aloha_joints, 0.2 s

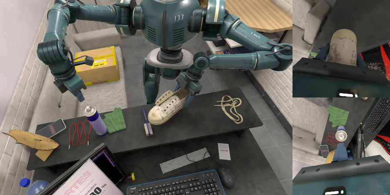R joints 126 28 -124 64 -56 92 -123, 559 -241 278, 0 0 -100, 51 86 0, 0. L joints 80 56 -91 140 -121 69 -133, 359 113 83, 35 -31 -88, 66 75 0, 66. Torso joints 486. Base. Camera 892 139 785, -58 -21 -79, -23 97 -9
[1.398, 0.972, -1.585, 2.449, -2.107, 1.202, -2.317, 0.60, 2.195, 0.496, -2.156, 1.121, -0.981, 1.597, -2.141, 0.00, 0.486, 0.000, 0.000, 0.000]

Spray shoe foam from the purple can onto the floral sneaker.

[1.404, 0.775, -1.571, 2.402, -2.162, 1.253, -2.212, 0.51, 2.196, 0.497, -2.156, 1.123, -0.981, 1.596, -2.140, 0.00, 0.487, 0.000, 0.000, 0.000]
